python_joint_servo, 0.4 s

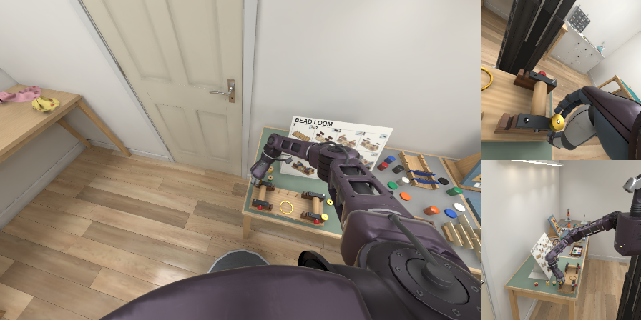R joints 60 30 -94 52 118 -72 -118, 454 -148 86, 0 0 -100, -62 79 0, 31, tips 12 18 105, 20 60 106, 5 61 105, -9 34 55, -18 33 50. Torso joints 837. Base. Head -8 55. Camera 123 -12 748, 57 -8 -82, -14 -99 0
arm.servo_j([1.040, 0.516, -1.641, 0.912, 2.054, -1.258, -2.061])
arm.gripper.move(0.031)
arm.move_thumb(0.012, 0.018, 0.105)
arm.move_index(0.020, 0.060, 0.106)
arm.move_middle(0.005, 0.061, 0.105)
arm.move_ring(-0.009, 0.034, 0.055)
arm.move_little(-0.018, 0.033, 0.050)
torso.move(0.837)
base.move(0.000, 0.000, 0.000)
head.move(-0.140, 0.959)

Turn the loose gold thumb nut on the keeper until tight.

arm.servo_j([1.050, 0.535, -1.667, 0.945, 2.079, -1.209, -2.002])
arm.gripper.move(0.018)
arm.move_thumb(0.012, 0.025, 0.105)
arm.move_index(0.020, 0.053, 0.106)
arm.move_middle(0.005, 0.055, 0.105)
arm.move_ring(-0.009, 0.034, 0.056)
torso.move(0.836)
head.move(-0.143, 0.958)
